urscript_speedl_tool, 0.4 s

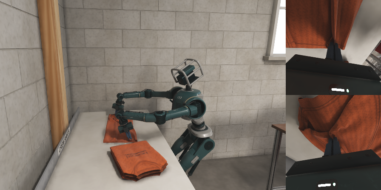R -271 692 1983, -21 98 -3, 95 20 -26, 3. L -98 698 1469, 33 94 4, 94 -33 8, 2. Base. Camera 1527, 0 23 97, 100 0 0

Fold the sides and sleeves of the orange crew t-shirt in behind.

speedl(in_tool([0.000, -0.001, 0.001, 0.00, 0.00, 0.00]), a=5) # right
rq_move(254) # right
speedl(in_tool([0.000, 0.001, 0.003, -0.01, -0.01, 0.00]), a=5) # left
rq_move(255) # left
set_base([0.000, 0.000, 0.000])
